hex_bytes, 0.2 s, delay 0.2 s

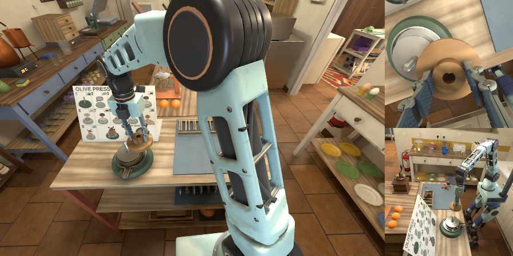R -216 449 420, -1 100 0, 100 1 -9, 47. Base. Camera 657, 0 70 72, 100 0 0

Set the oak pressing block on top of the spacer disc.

84E642830800800800B9F800800800
